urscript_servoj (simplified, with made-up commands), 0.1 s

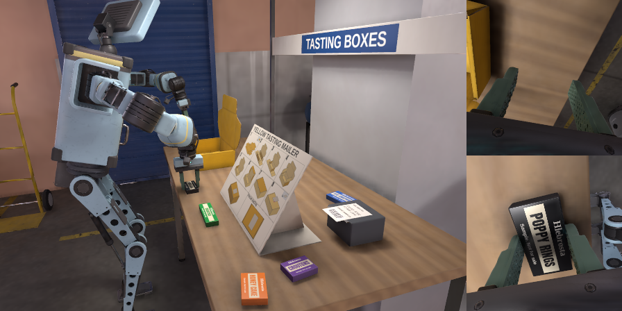R joints 89 70 -109 125 62 -65 -29, 316 -327 817, 0 0 -100, -100 -2 0, 49. L joints 98 59 -89 127 73 -84 70, 409 246 972, 18 0 -98, -1 100 0, 60. Torso joints 479. Base. Camera 147 -1505 1326, 27 91 -31, 95 -30 -4
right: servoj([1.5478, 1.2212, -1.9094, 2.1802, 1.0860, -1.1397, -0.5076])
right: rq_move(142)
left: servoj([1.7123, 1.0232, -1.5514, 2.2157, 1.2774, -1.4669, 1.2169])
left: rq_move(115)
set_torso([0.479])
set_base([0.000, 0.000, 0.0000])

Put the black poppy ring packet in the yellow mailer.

right: servoj([1.5690, 1.2401, -1.8936, 2.2095, 1.1078, -1.1689, -0.5124])
right: rq_move(161)
left: servoj([1.7127, 1.0245, -1.5508, 2.2171, 1.2778, -1.4670, 1.2171])
set_base([0.000, 0.000, 0.0002])
